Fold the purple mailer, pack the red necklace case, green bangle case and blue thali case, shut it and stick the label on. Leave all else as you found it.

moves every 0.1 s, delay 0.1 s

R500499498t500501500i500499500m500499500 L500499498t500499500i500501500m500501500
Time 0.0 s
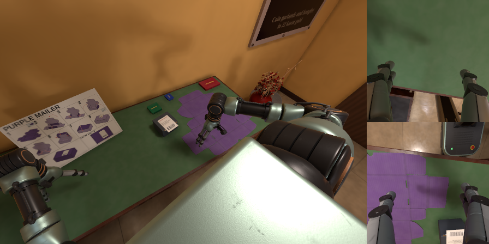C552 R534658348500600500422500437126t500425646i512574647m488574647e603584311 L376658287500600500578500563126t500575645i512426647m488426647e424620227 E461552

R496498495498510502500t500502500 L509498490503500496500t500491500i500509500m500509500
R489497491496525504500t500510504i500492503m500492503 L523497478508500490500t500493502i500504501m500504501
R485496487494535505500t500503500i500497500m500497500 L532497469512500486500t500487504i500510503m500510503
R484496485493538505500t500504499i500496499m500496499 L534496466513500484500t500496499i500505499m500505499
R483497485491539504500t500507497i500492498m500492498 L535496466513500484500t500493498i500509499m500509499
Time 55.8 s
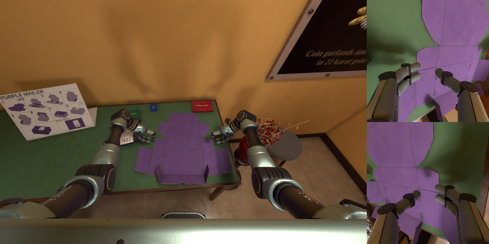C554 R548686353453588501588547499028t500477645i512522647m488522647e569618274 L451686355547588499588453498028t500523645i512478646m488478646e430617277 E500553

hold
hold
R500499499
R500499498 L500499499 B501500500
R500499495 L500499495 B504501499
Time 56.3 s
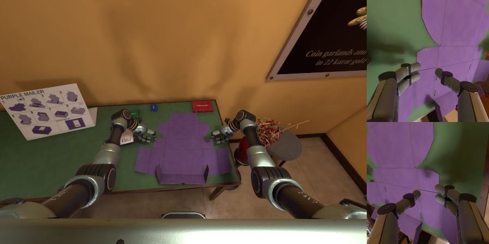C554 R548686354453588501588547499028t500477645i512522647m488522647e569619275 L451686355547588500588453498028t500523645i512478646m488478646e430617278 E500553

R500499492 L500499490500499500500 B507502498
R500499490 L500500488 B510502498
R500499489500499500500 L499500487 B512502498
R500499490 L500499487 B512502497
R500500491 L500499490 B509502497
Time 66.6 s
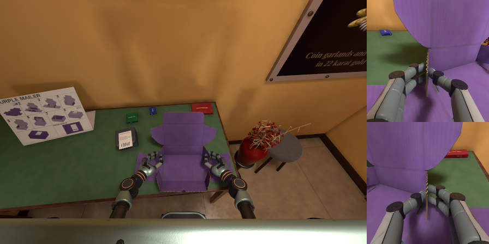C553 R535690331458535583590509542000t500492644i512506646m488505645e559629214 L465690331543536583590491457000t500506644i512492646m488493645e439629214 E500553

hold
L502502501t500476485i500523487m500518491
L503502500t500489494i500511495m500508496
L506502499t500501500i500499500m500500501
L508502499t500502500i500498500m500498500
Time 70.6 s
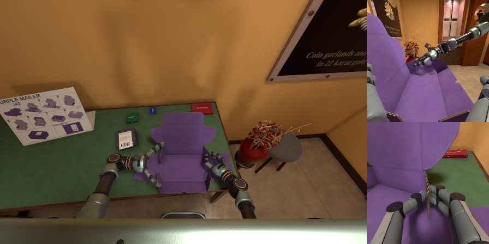C553 R536690330458536583590509542000t500492644i512506646m488505646e560629213 L476668311600504501500507400126t500602626i512397628m488398629e424630240 E500553

R507502500 L508500500 B500509500
R509502500 L510499499 B500510500
R512502500 L512499499 B500512501
R513502500 L514499500 B500514501
R513502499 L514500500 B500514500
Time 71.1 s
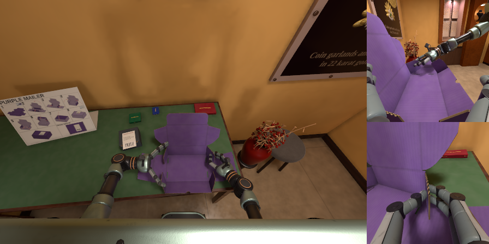C553 R542690330458536583590509542000t500492644i512506646m488505646e565629213 L481668311600503501500507400126t500602626i512397628m488398629e428630240 E500553

R514502500 L515500500 B500515500
R515502500 L516500499 B500516500
R515502500 L516500499 B500516500
R515502500 L516499500 B500516500
R515502500 L515499500 B500516501
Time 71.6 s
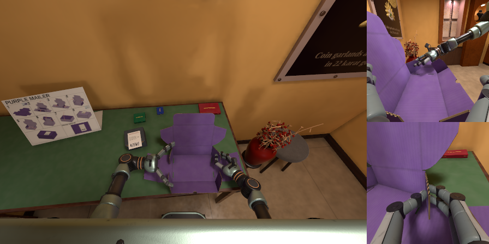C553 R550690330457536583590509542000t500492644i512506646m488505646e572628214 L490668311600503501500507400126t500602626i512397628m488398629e434631239 E500553

R515502500 L516499500 B500516501
R514502500 L515500499 B500515500
R513502500 L513500499 B500514500
R512502500 L512499500 B500513500
R511502500 L511499500 B500511500
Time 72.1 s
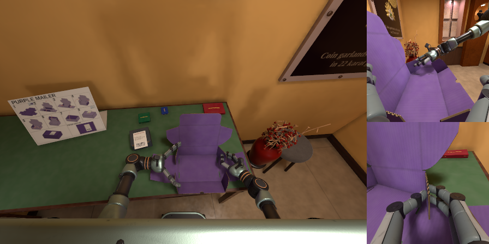C553 R558690330457536583590509542000t500492644i512506646m488505646e578627214 L498668311600503501500507400126t500602626i512397628m488398629e440631239 E500553

R509502500 L510499500 B500509500
R507502500 L508500500 B500507501
R506502500 L506500500 B500506500
R504501500t500526484i500473482m500481490 L504499500 B500504500
B500502500
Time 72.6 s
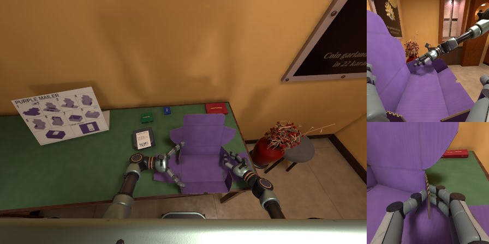C553 R563690330457536583590509542000t500492644i512505646m488505646e581626215 L503668311600503501500507400126t500602626i512397628m488398629e443631239 E500553

hold
hold
R500499499500500500500 L499511498500499500500
L497523496501498500500
L497526497501498500500
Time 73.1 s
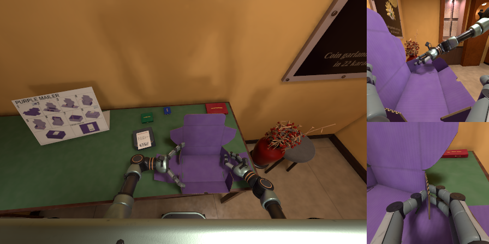C553 R563690330458536583590509542000t500492644i512505646m488505646e581626215 L503671310600504502501507400126t500602626i512397628m488398629e442631239 E500553

L499522498
L500516499
L500511500499500500500
L499510500498500500500
L499509500
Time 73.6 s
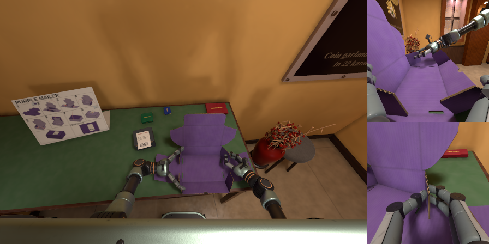C553 R563690330458536583590509542000t500492644i512505646m488505646e581626215 L502681310600503503503507400126t500602625i512397628m488398628e442630246 E500553

L500508499499500501500
L500506499
hold
hold
R498499500t500514493i500485492m500490496 L498505499t500497502i500502502m500503502
R497499499t500500501i500499500m500499500 L497505500t500491507i500507506m500507506
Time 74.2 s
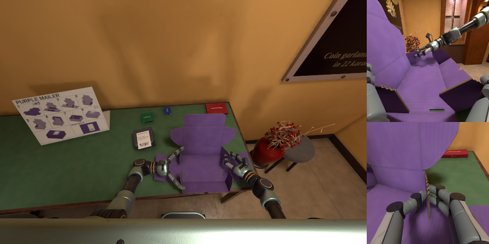C553 R563690330458536583590509542000t500492644i512505646m488505646e581626215 L502682311600504503503508400126t500602625i512397628m488397628e442630248 E500553

R495499498t500498500i500501500m500501500 L496505500t500482512i500514510m500514510
R493499498t500498500i500502500m500503500 L496506500t500474515i500520512m500521513
R491499498t500497499i500503499m500504499 L496506500498499499500t500476513i500517510m500519512
R491499498t500493500i500510500m500510500 L496507499t500472512i500522508m500526511
R492499497t500491500i500511499 L496507500t500477510i500519506m500522509
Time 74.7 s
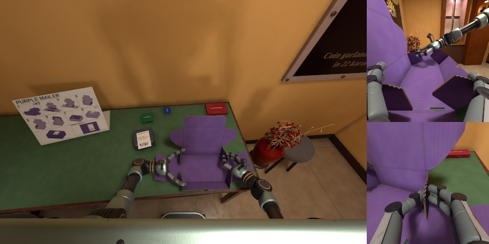C553 R560690329458536583590509542003t500488645i512508647m488508646e580626214 L501682312600503503503507400126t500583638i512416641m488411638e441630248 E500553

R494497495t500495501i500508500 L495507500t500488506i500510502m500514505
R503487484i500503500 L495507501501499501500t500499502i500497499m500502501
R513475475499500500500t500499500 L495507501t500505499i500491497m500496498
R519467477495499502500t500503499i500497499m500498499 Lt500507498i500491497m500494498
R522466486491499505500t500500501i500501500m500501500 L496507499t500504500i500496500m500496500
